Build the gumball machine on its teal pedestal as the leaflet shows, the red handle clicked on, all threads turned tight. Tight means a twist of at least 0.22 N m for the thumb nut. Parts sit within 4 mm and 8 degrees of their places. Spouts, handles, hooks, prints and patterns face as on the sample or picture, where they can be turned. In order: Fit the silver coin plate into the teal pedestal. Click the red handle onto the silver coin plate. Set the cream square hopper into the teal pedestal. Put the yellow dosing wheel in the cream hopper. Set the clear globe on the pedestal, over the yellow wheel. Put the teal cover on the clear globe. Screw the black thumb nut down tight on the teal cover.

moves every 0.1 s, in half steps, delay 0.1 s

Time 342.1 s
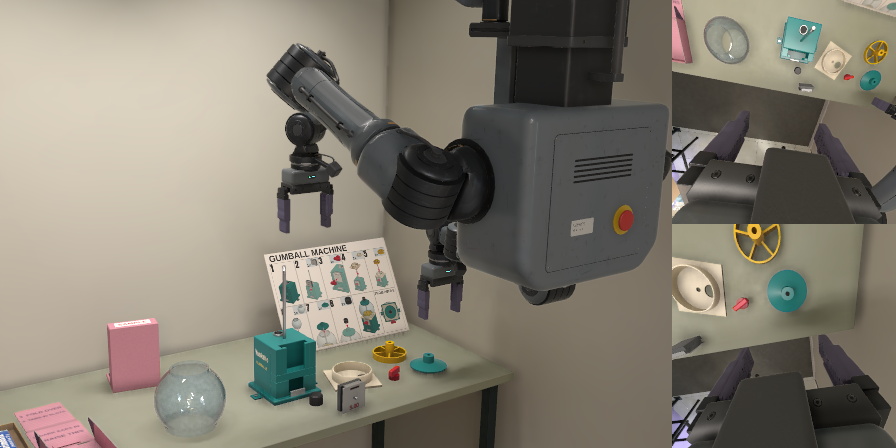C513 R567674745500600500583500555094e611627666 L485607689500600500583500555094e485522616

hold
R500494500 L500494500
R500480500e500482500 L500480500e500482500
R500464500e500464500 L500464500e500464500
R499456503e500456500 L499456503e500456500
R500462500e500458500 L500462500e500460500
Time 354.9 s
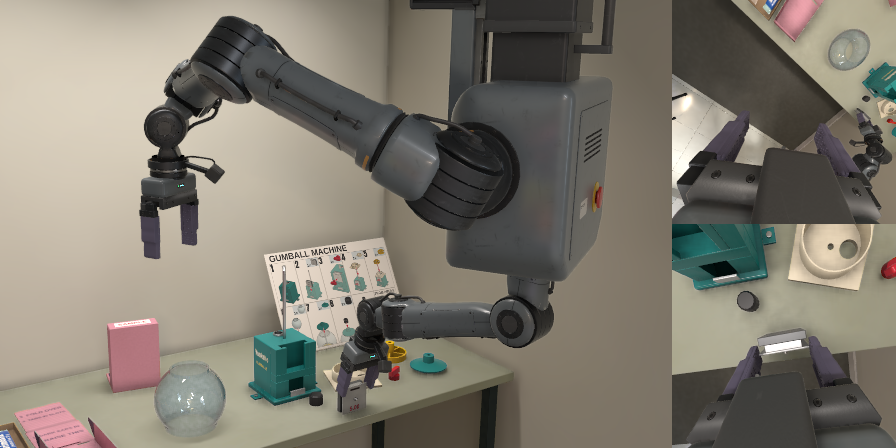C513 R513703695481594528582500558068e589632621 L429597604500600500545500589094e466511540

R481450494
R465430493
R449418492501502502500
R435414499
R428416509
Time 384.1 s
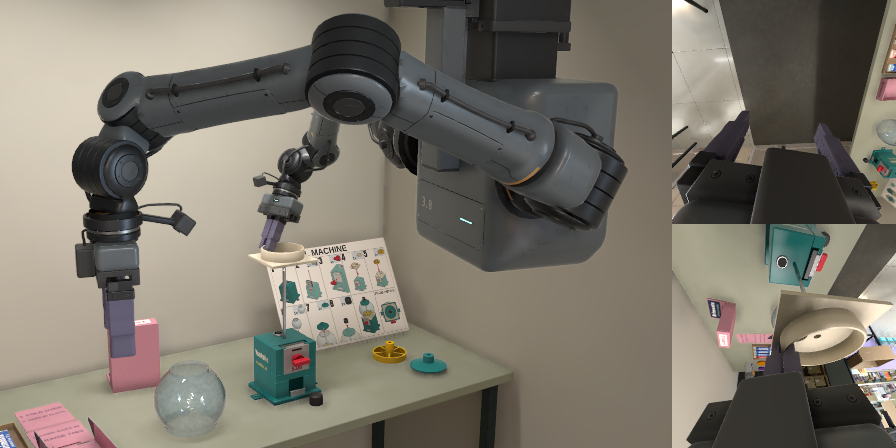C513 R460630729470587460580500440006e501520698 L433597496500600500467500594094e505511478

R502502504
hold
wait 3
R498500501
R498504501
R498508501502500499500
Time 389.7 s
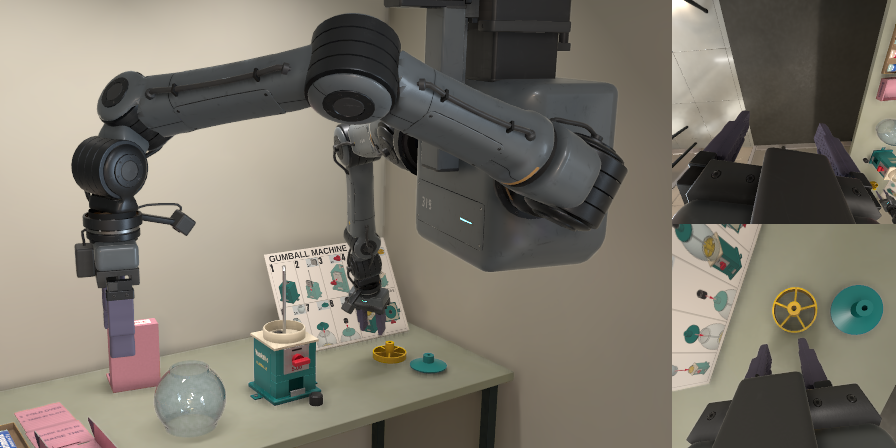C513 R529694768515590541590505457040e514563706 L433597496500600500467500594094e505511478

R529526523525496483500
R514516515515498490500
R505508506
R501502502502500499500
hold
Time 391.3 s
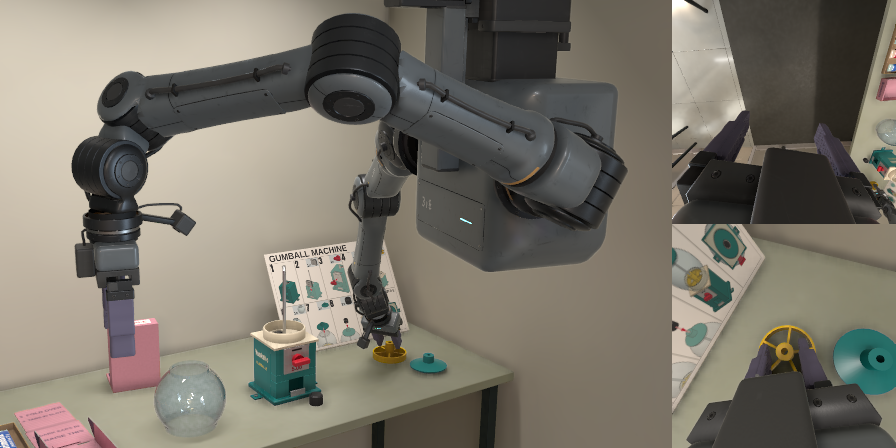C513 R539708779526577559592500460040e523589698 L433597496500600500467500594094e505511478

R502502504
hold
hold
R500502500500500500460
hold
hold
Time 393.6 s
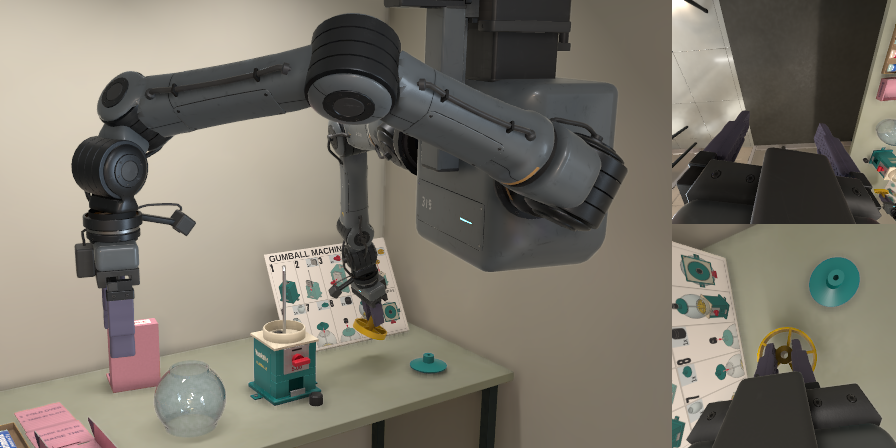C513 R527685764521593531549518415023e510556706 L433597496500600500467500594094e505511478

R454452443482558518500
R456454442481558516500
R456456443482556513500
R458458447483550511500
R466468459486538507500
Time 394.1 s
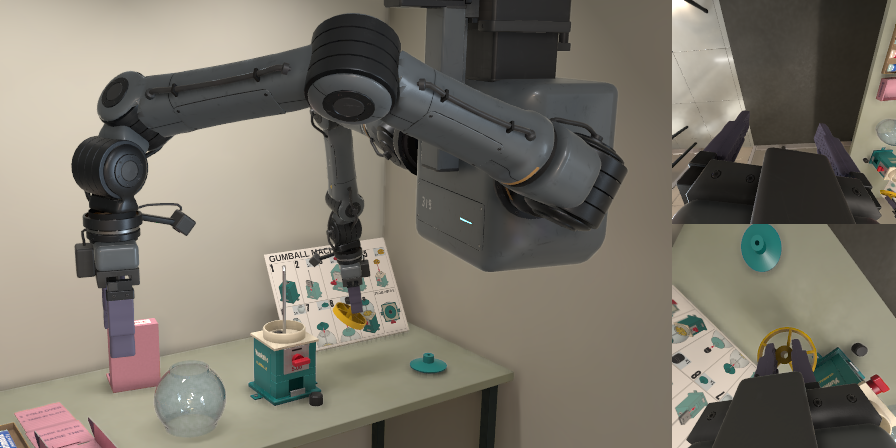C513 R514672748515599506496507400023e500540702 L433597496500600500467500594094e505511478

R475476472490526503500
R487486482494516501500
R492494493
R496500497
hold
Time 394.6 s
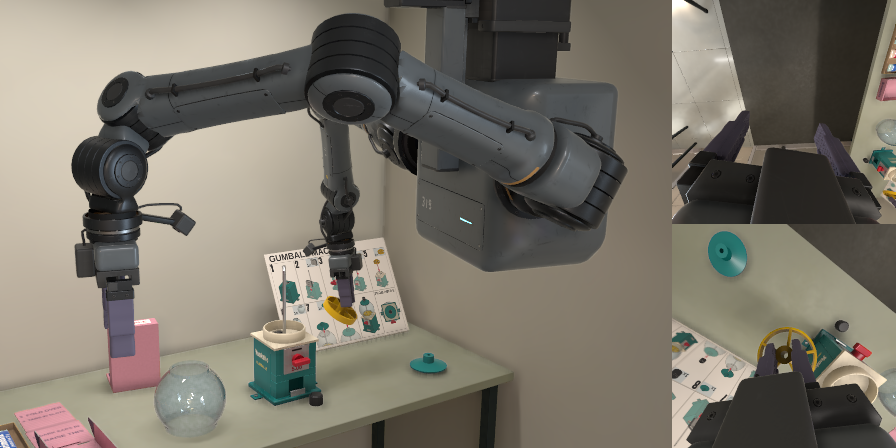C513 R509668743513599497478500402023e498534701 L433597496500600500467500594094e505511478

hold
hold
B501496499
B505484498
B510470496
R495494507 B512463495
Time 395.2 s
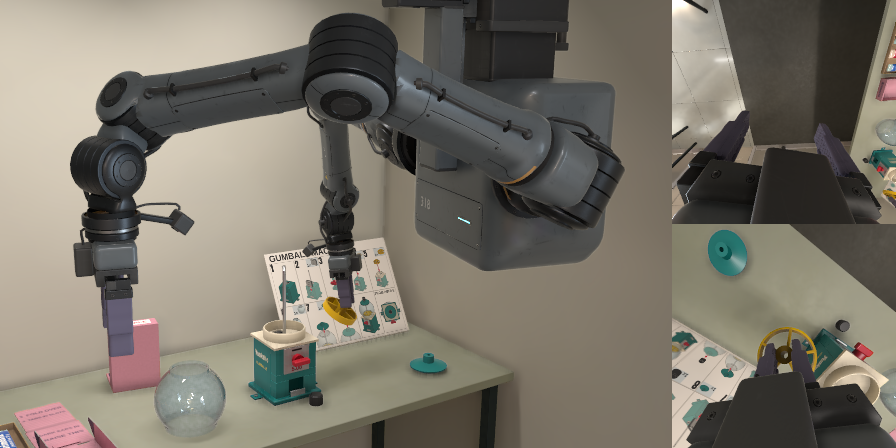C513 R509668744513599497478500402023e497534703 L432597498500600500467500595094e503511480

B511466496
B506479498
hold
hold
hold
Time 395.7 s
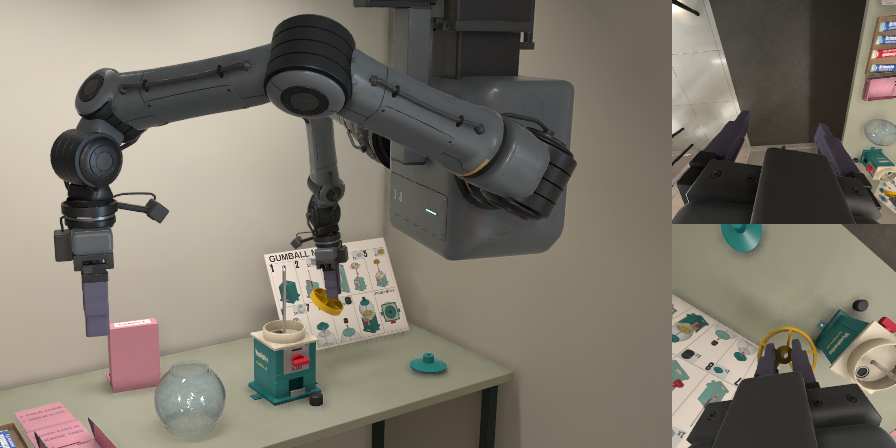C513 R501667758513599497477500403023e489534716 L422597512500600500469500595094e493511493

hold
hold
hold
R500496500500502500500
R499486498498506501500
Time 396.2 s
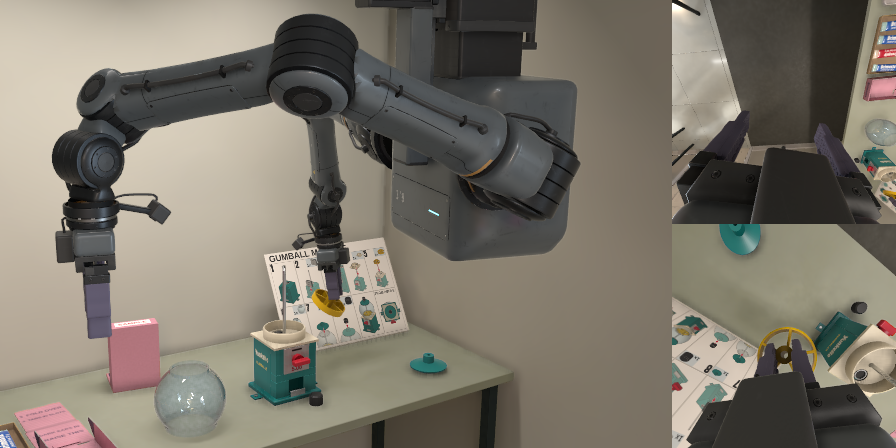C513 R502668757513599497477500403023e490534715 L422597511500600500469500595094e494511492

R497466495494518501500
R496446493488530499500
R489426487484544499500
R485412478479554497500
R478410469478558495500
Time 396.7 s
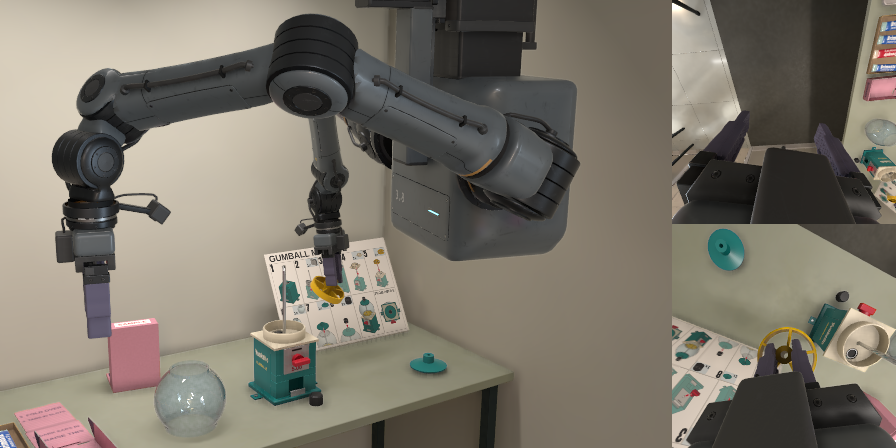C513 R500656755511599487456493411023e490527714 L422597511500600500469500595094e493511492

R470414461476558492500
R461420452474556488500
R455428444475556486500
R448442436473556482500
R441456431472554480500
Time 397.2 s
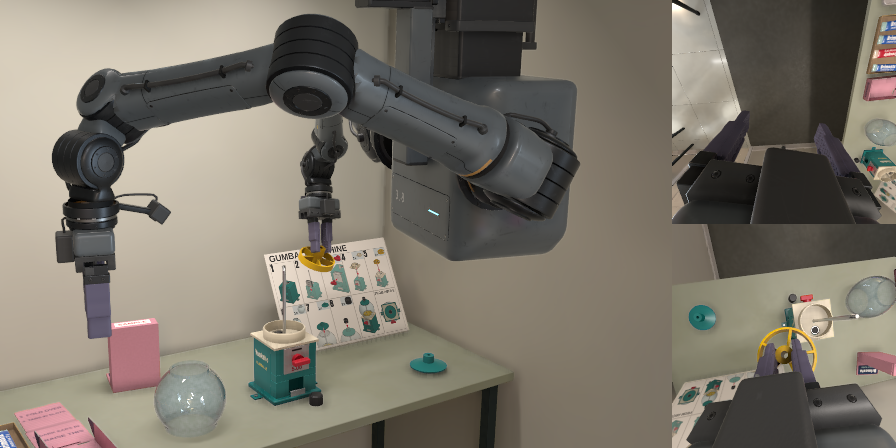C513 R491633744504592461415483450023e497512711 L422597511500600500469500595094e493511492

R438470428473552478500
R438482428475548477500
R445494438479538479500
R456502451483528484500
R473506469488518490500
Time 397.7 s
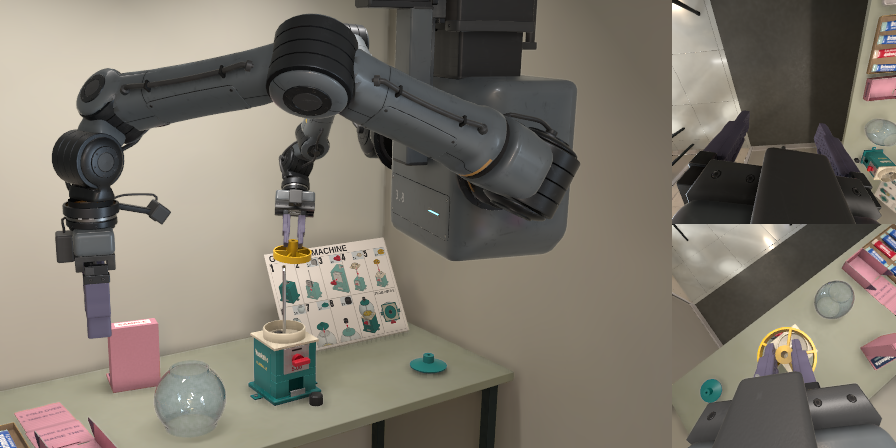C513 R475626725499580440400496496023e505510713 L422597511500600500469500595094e493511492

R488506486
R496502497500502500500
hold
hold
R500500500
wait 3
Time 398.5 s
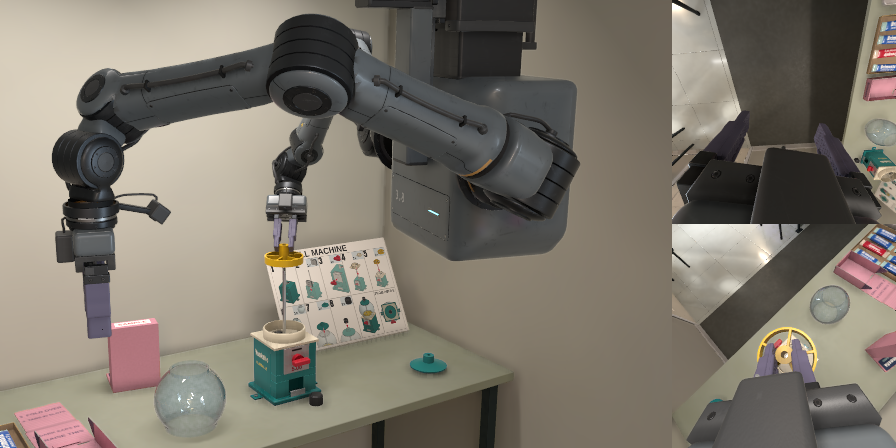C513 R471627721497577436400500505023e506512714 L422597511500600500469500595094e493511492

hold
R500504500
R501508502
R501512502499500498500
R500514500
R500514500
R500510500
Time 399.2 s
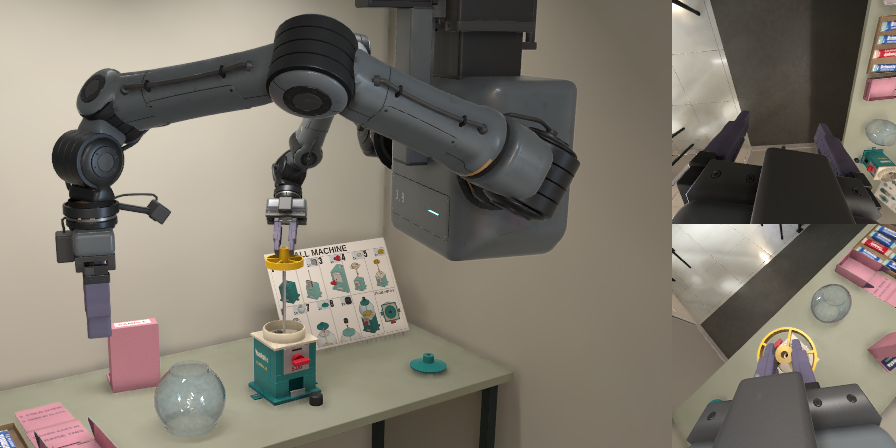C513 R471629721497576436400501505023e505514715 L422597511500600500469500595094e493511492

hold
hold
R500500500
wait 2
R500504500
R500512500
R500532500
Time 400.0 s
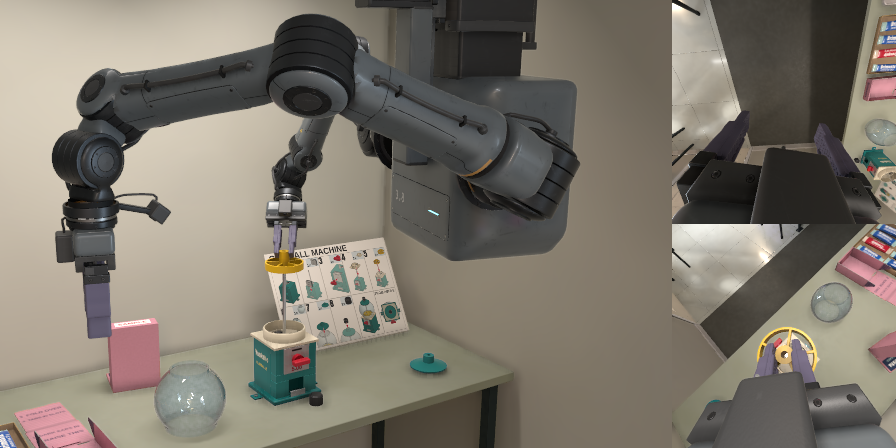C513 R471631721497577436400501505023e505516716 L422597511500600500469500595094e493511492

R500556500
R502578499
R502592499
R500598500
R500596500
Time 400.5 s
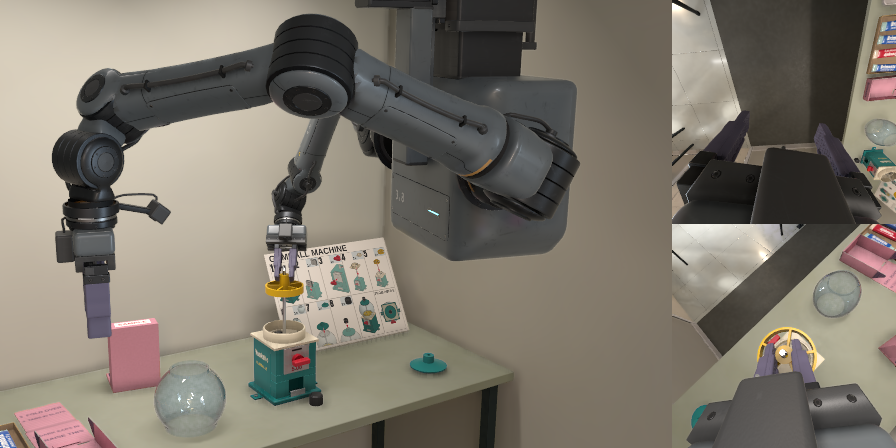C513 R471648721498576435400501505023e502530719 L422597511500600500469500595094e493511492

R500584500
R500568500
R500550500
R501534502
R501524502
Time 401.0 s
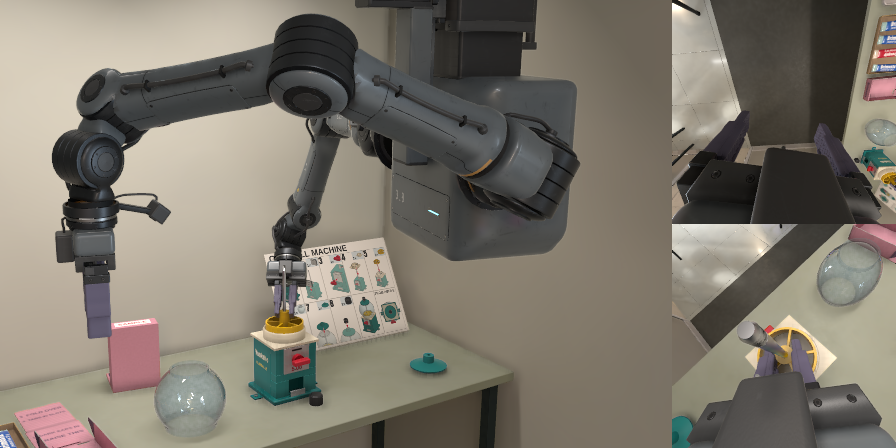C513 R471669721498576435400501505023e499549720 L422597511500600500469500595094e493511492

R500518500
R500510500
hold
R500500500500498500500
hold
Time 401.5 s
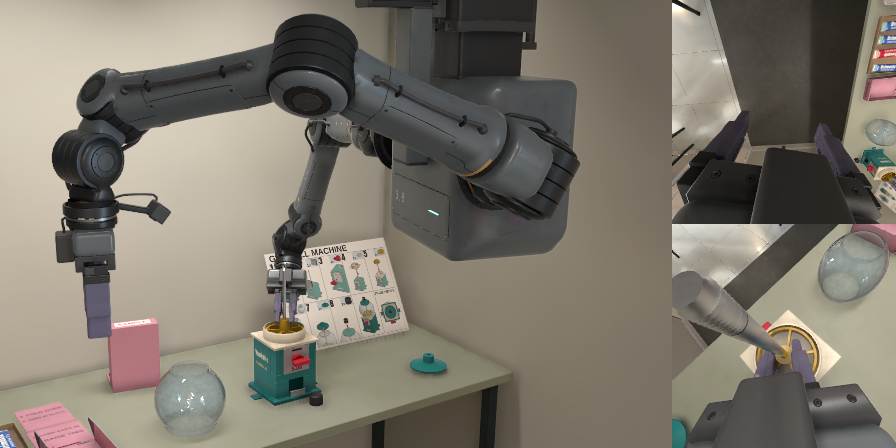C513 R471673721497576436400501505023e499553720 L422597511500600500469500595094e493511492

R500500500
hold
R500500500500500500540
R500502500500500500540
R500502500500500500540
R500502500500500500540
R500502500500500500540
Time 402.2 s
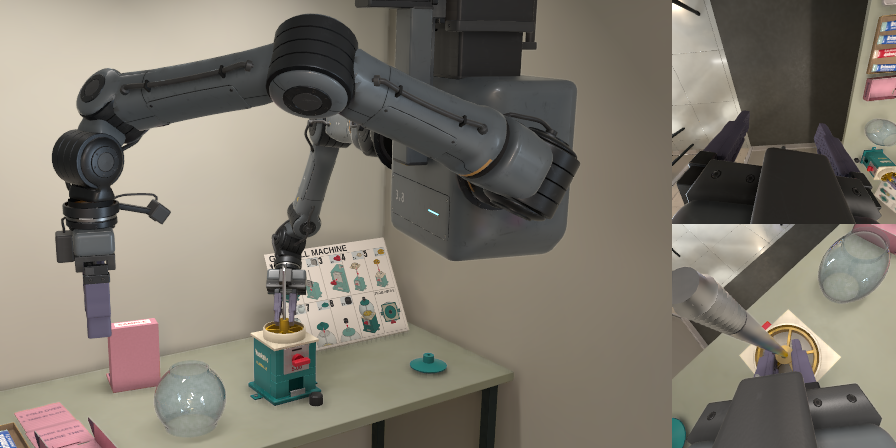C513 R471673721498577436400500504027e499554720 L422597511500600500469500595094e493511492

R501498502500500500540
R501492506500500500540
R498484514500500500531
R494476523504500500500
R478468537513496503500
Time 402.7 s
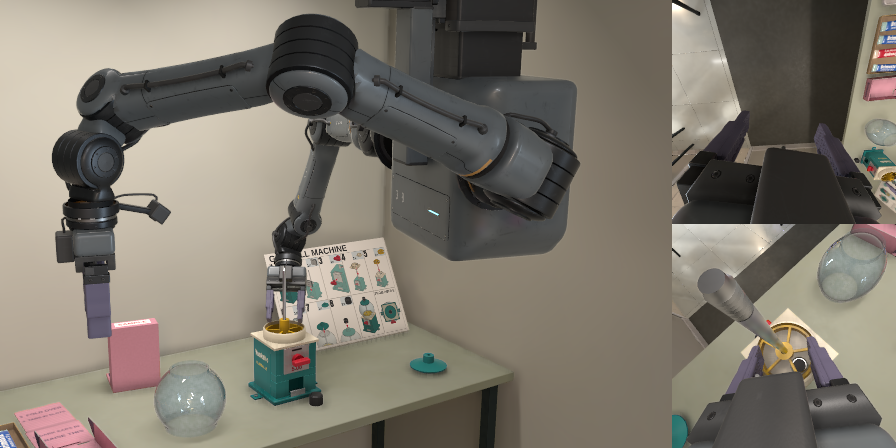C513 R471671723498577436400500504064e499553720 L422597511500600500469500595094e493511492

R461466544521492507500
R436472534532486511500
R416478515541482511500
R407482483541482511500
R409488456538482508500
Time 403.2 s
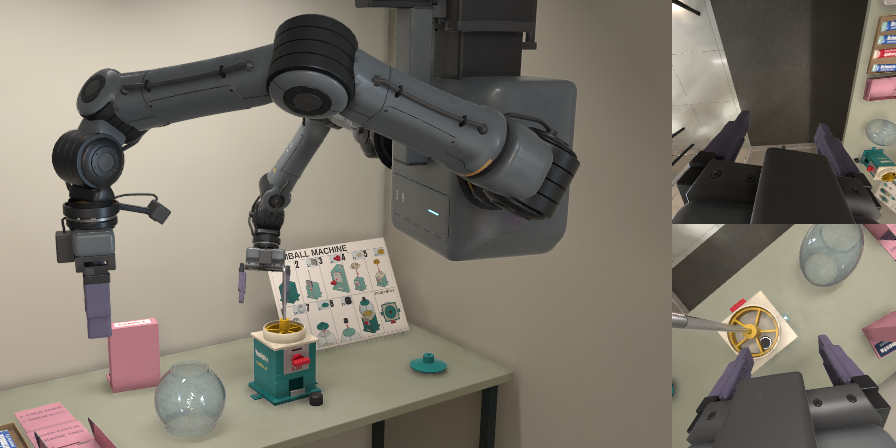C513 R454663731497591459401493492094e497542719 L422597511500600500469500595094e493511492

R416494430531488505500
R423498411524494504500
R430506399516498505500
R439512394511502504500
R444520392507506501500
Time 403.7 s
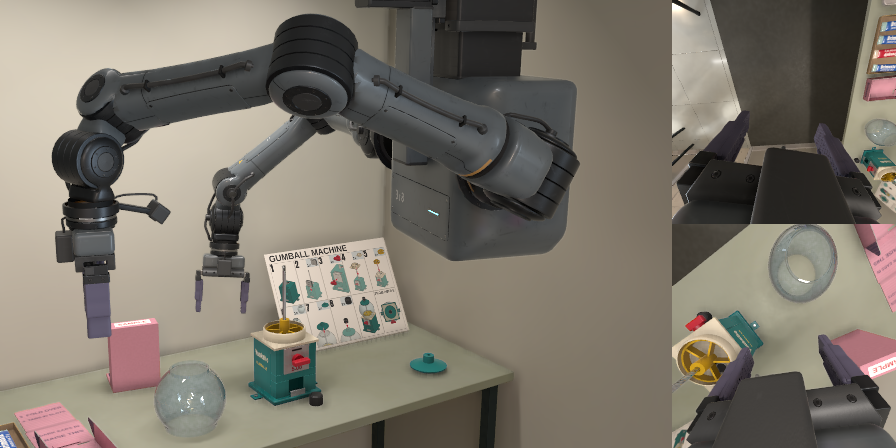C513 R433663709495598482402491482094e494544718 L422597511500600500469500595094e493511492

R450528393505508497500
R462538401504510494500
R474546410500510491500
R487544428500510491500
R496536451503508492500
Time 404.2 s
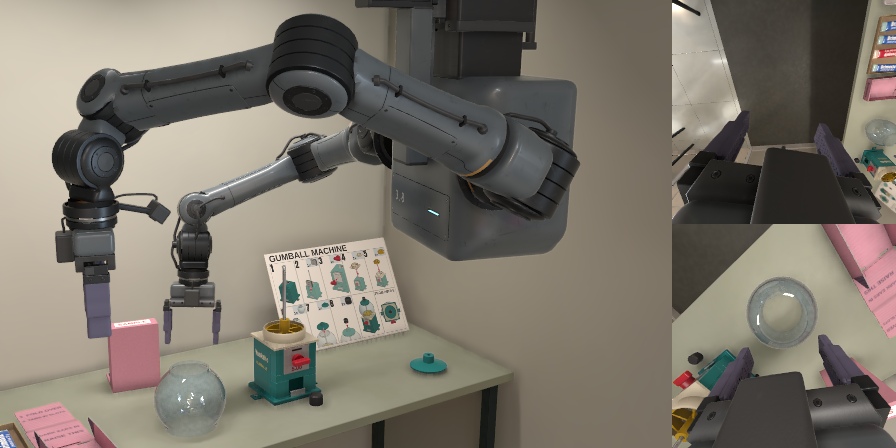C513 R421673682498599485401497490094e488571711 L422597511500600500469500595094e493511492

R501524475502506495500
R502512490
hold
hold
hold
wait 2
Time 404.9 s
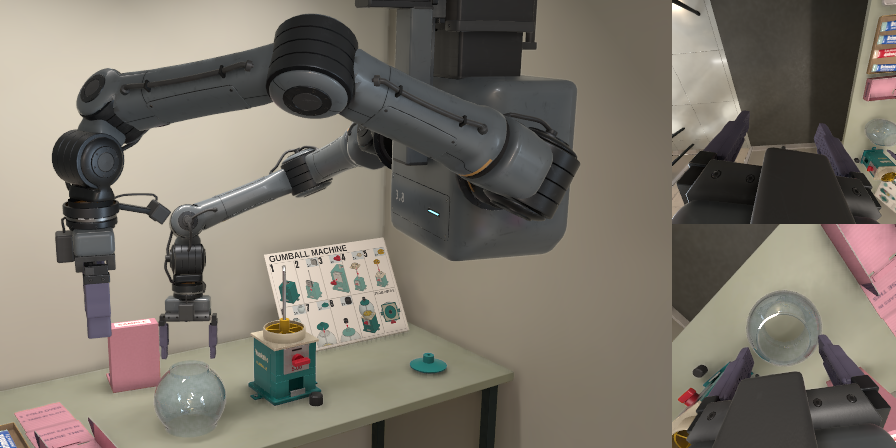C513 R421677677501599486400500493094e485579706 L422597511500600500469500595094e493511492

R500502500
R499506498
R501514497
R502522495
R502526495
R501524497
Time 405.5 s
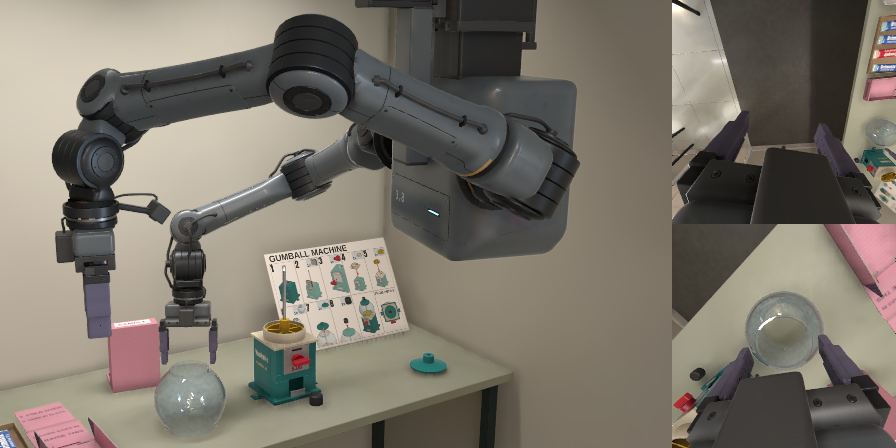C513 R421681676501599486400500493094e484580706 L422597511500600500469500595094e493511492

R501516497
R500508500
hold
hold
hold
R500500500502500499487
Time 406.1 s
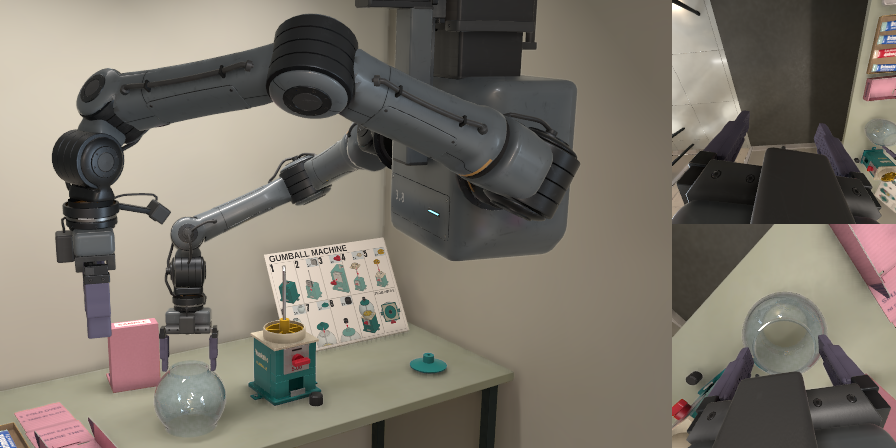C513 R422684676501599486400500493094e484582704 L422597511500600500469500595094e493511492

R500502500
hold
hold
hold
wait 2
R500498500498500501490
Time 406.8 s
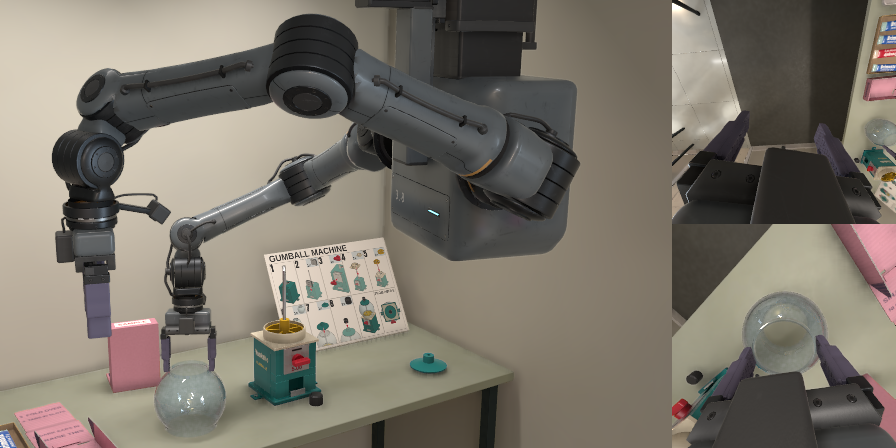C513 R422684676501599487400500493087e484583704 L422597511500600500469500595094e493511492

R500496500
R500488500500500500500
R502464504
R504438509500498500500
R516414519500494500500
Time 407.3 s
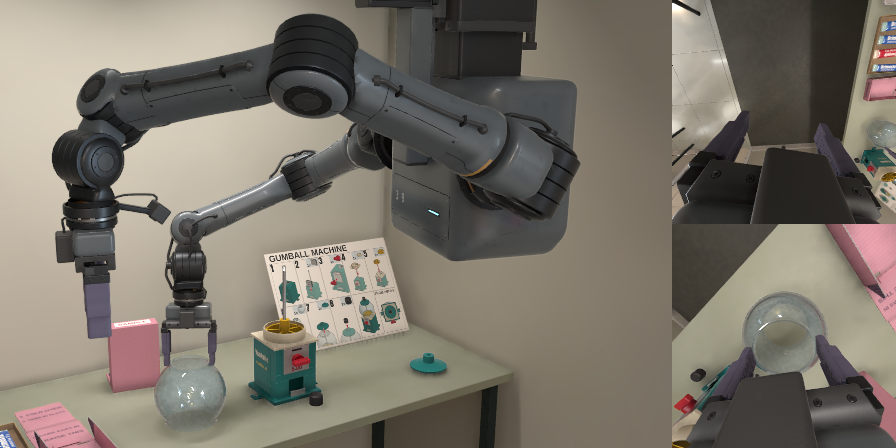C513 R422679676501599486400500493087e484581705 L422596511500600500469500595094e493511492

R523394524500492500500
R532386533502486499500
R537384540501482502500
R544386543501478502500
R545388547502472499500
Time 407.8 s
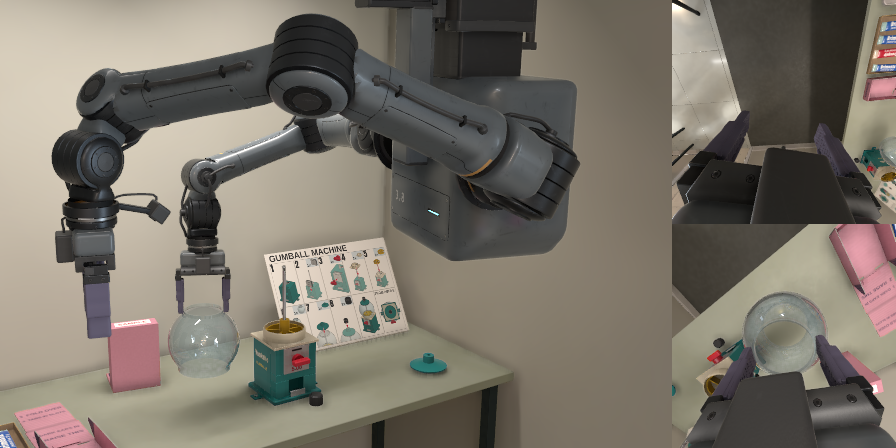C513 R430649684501599487402499481087e491555716 L422597511500600500469500595094e493511492

R547390546502468499500
R549392549502464499500
R553394554502460499500
R553396554500458500500
R555400558500454500500
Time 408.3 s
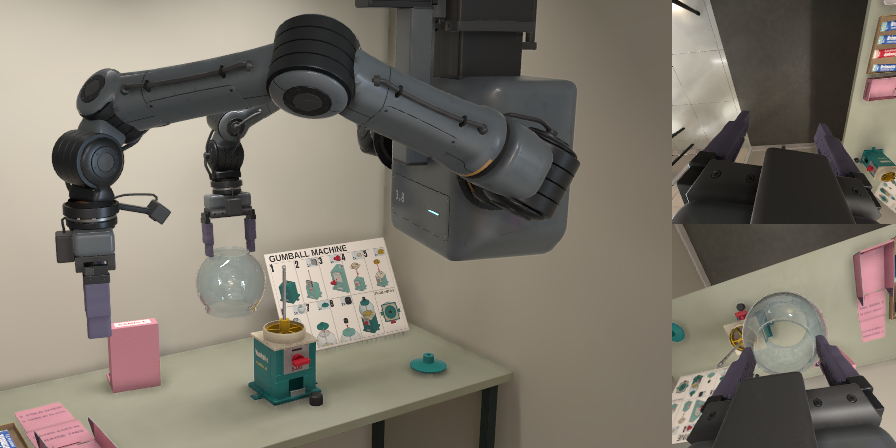C513 R444620697506599490414500449087e503517715 L422597511500600500469500595094e493511492

R559404560502450499500
R563410565501448497500
R566420566499444498500
R564450566499442498500e548462474
R561486564499444498500e538496499
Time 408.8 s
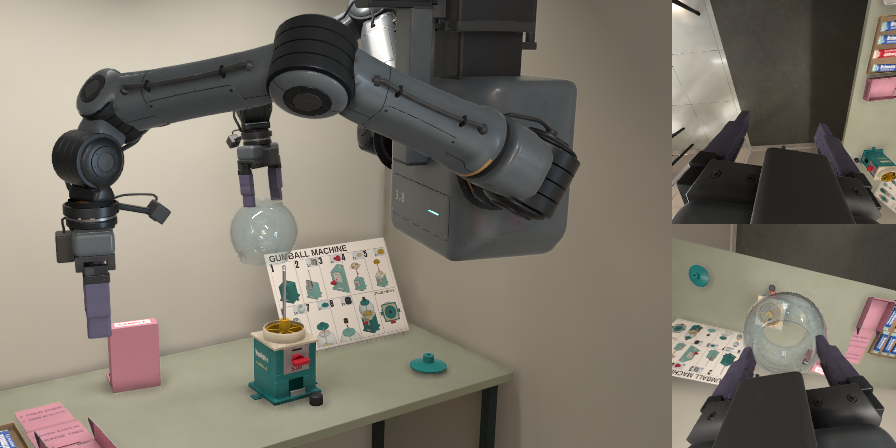C513 R462596714510599494449500414087e520493705 L422597511500600500469500595094e493511492

R547534546498454496500e517524521
R528572529501466497500e494534528
R512594512501480497500
R504600504500492500500
R501600502e462544523
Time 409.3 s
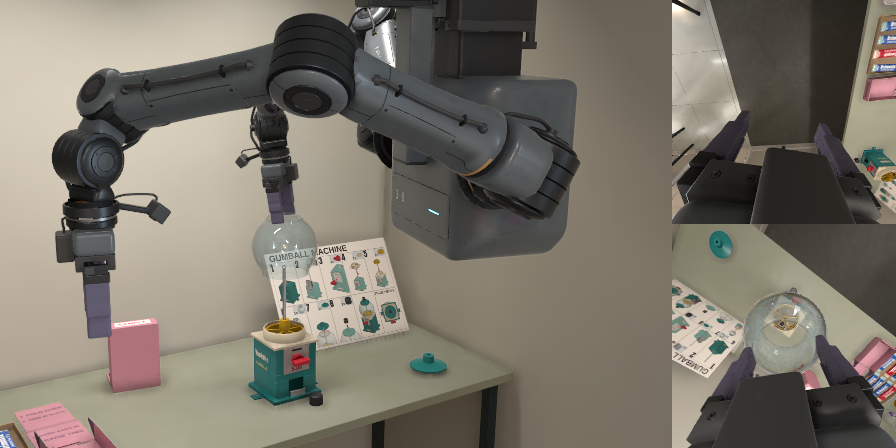C513 R471612723514599497480500402087e523498709 L422596511500600500469500595094e493511492

R500596500500500500500
R499582498
R500566500
R499540503
R498516501
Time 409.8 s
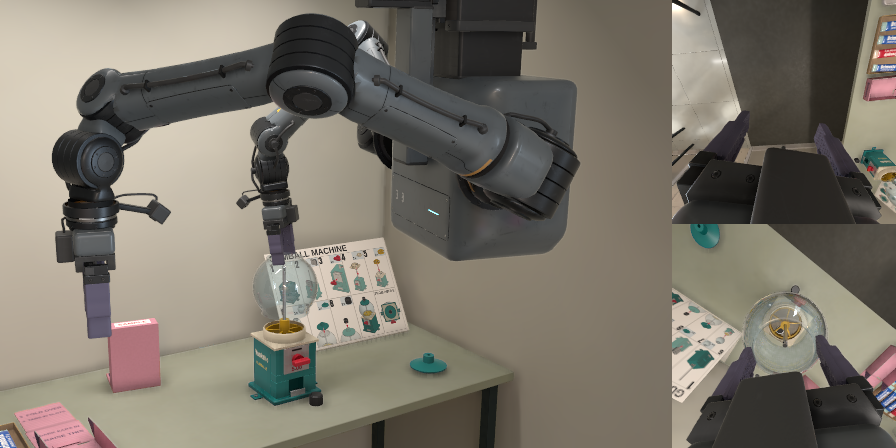C513 R471635723514599497480500402087e514511716 L422597511500600500469500595094e493511492

R498504501
R500500500
hold
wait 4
R500500500
R500504500
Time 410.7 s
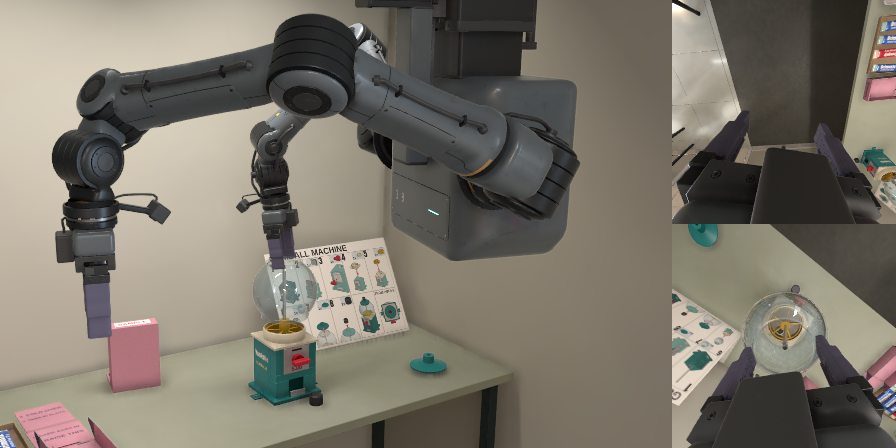C513 R471636723514599497480500402087e513512716 L422597511500600500469500595094e493511492

R499510498
R499516498
R500524500
R500528500
R499530498
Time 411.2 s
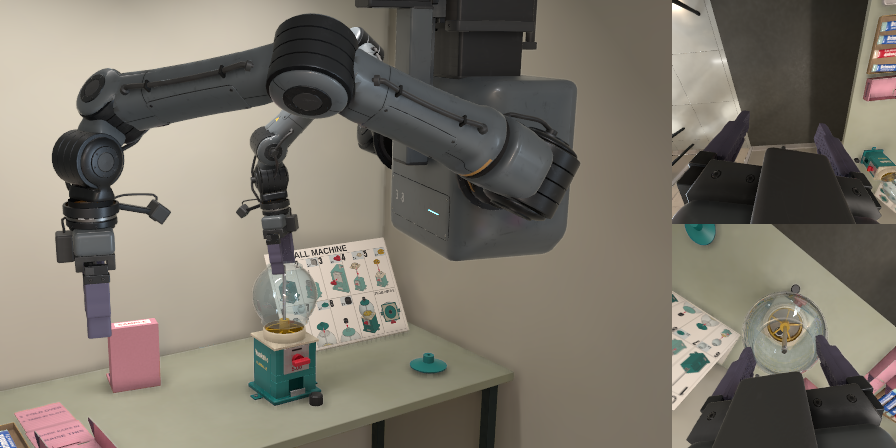C513 R471640723514599497480500402087e511515717 L422597511500600500469500595094e493511492

R498530501
R501526502
R500522500
R500514500
R500504500
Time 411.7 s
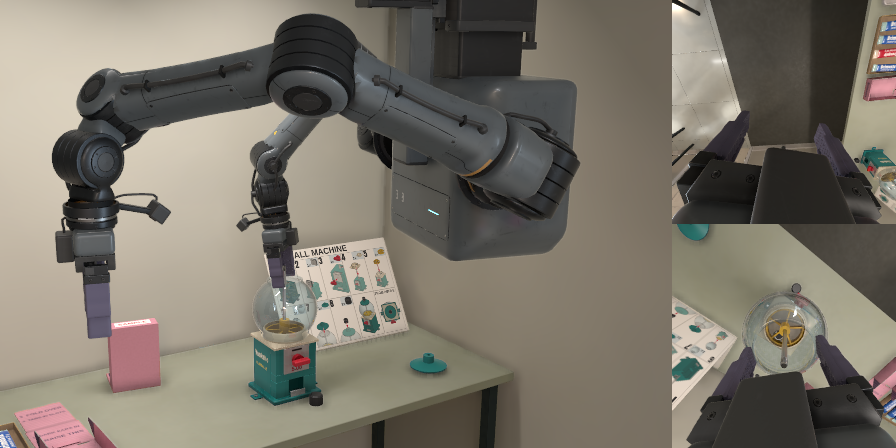C513 R471648723514599497480500402087e508520718 L422597511500600500469500595094e493511492

R498500501
hold
hold
hold
R500502500500500500510
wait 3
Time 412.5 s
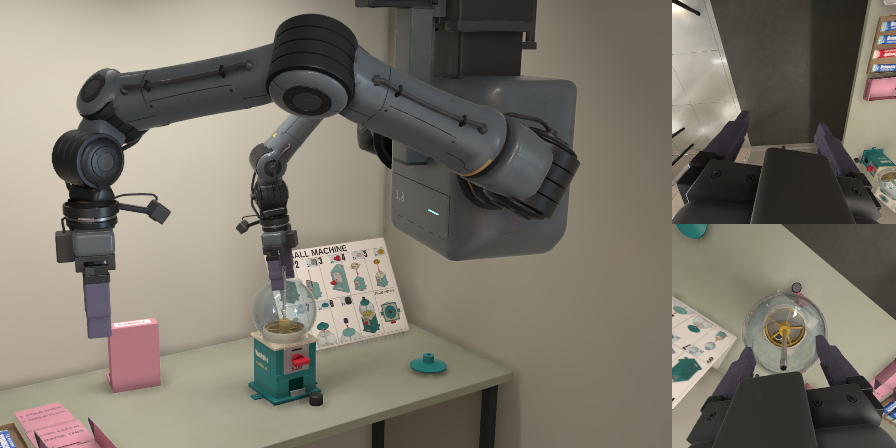C513 R471649723513599498480500402087e508521718 L422597511500600500469500595094e493511492

R500498500
R500490500
R501476502502498499500
R504460504501494497500
R517448512502486495500
